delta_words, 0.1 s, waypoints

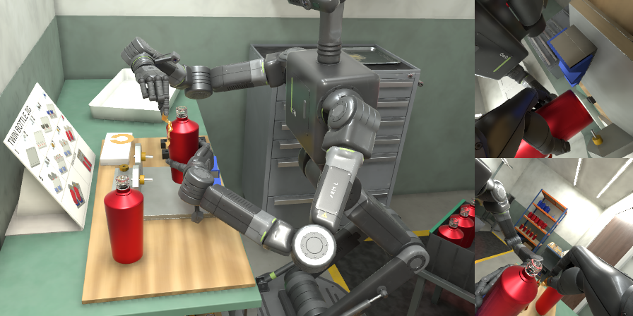R -167 471 1151, 24 82 -52, 35 -57 -74, 0, tips 14 41 125, 16 53 126, 6 44 68, -10 41 61, -21 40 55. L -118 615 1174, -66 9 75, -75 -2 -66, 70, tips 17 0 125, 21 -84 126, 4 -85 126, -12 -85 122, -26 -88 109. Base. Camera 762, 2 46 89, 100 -5 0

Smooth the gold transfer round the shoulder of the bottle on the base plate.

R left 1 up 20 near 16 cw 1t501506498i501494498m500500500r500500500l500500500 L up 1 near 1 tipaway 0 close 15t495445489i500530495m499517496r500508499l499502501 B500500500
